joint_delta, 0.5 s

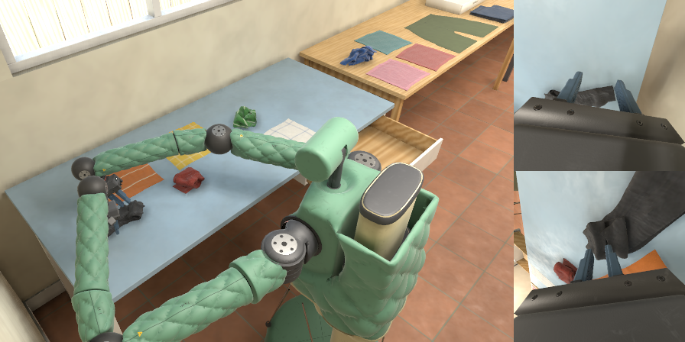R joints 100 -22 -103 40 -65 114 -75, 776 338 874, -34 -35 -87, 60 64 -49, 22. L joints 96 78 -79 116 95 -104 16, 632 505 941, 3 4 -100, 37 93 4, 60. Torso joints 460. Base. Camera -354 895 2031, 48 -58 -66, -78 -63 -1

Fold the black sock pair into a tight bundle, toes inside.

R500499500499500501500500 L519429470564393498535500 B500500500
